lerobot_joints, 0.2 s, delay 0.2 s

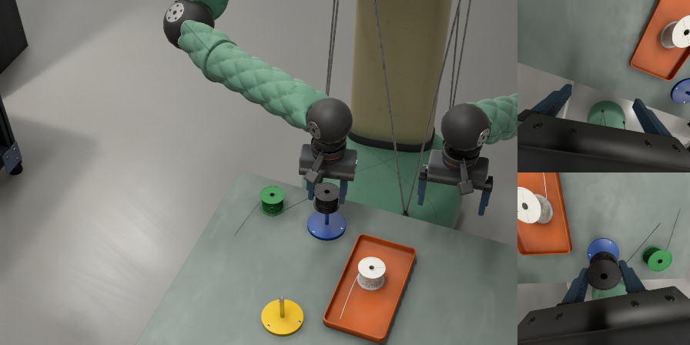R joints 55 23 -64 89 -123 99 -128, 817 -32 98, 0 0 -100, 6 -100 0, 54. L joints 34 23 -27 97 37 -116 31, 799 221 118, 0 0 -100, 0 -100 0, 110. Torso joints 787. Camera 2031 198 1414, -67 -21 -71, -26 96 -3
{"right_j1.pos": 55.1, "right_j2.pos": 23.0, "right_j3.pos": -63.5, "right_j4.pos": 88.7, "right_j5.pos": -123.1, "right_j6.pos": 98.5, "right_j7.pos": -127.9, "right_grip.pos": 49, "left_j1.pos": 34.5, "left_j2.pos": 23.1, "left_j3.pos": -27.2, "left_j4.pos": 96.9, "left_j5.pos": 37.2, "left_j6.pos": -116.0, "left_j7.pos": 31.0, "left_grip.pos": 100, "t1.pos": 787.2}

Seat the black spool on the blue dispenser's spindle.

{"right_j1.pos": 53.2, "right_j2.pos": 22.5, "right_j3.pos": -64.2, "right_j4.pos": 86.6, "right_j5.pos": -124.9, "right_j6.pos": 95.9, "right_j7.pos": -129.2, "right_grip.pos": 40, "left_j1.pos": 34.5, "left_j2.pos": 23.1, "left_j3.pos": -27.2, "left_j4.pos": 96.8, "left_j5.pos": 37.2, "left_j6.pos": -115.9, "left_j7.pos": 31.0, "left_grip.pos": 100, "t1.pos": 787.1}
